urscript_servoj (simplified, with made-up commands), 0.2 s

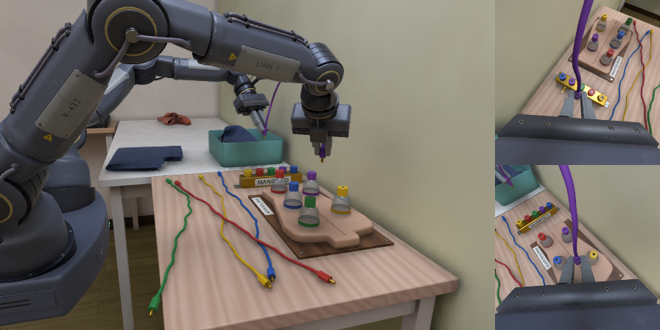R joints 6 39 14 66 5 52 -59, 658 -135 191, 37 52 -77, 82 -57 1, 12. L joints 28 47 36 53 -8 71 -71, 650 254 173, 26 -58 -77, -91 -42 1, 12. Torso joints 434. Base. Camera 291 -810 363, 27 93 -27, 96 -27 1
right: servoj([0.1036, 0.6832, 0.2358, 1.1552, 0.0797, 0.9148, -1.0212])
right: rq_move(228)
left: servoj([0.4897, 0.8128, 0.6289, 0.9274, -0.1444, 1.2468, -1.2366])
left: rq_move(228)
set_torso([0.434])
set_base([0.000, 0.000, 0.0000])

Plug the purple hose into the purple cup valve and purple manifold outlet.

right: servoj([0.0225, 0.7552, 0.2356, 1.1183, 0.0698, 0.8435, -0.9610])
right: rq_move(255)
left: servoj([0.4647, 0.8765, 0.6320, 0.8929, -0.1412, 1.2025, -1.2467])
left: rq_move(255)
set_base([0.000, 0.000, 0.0002])
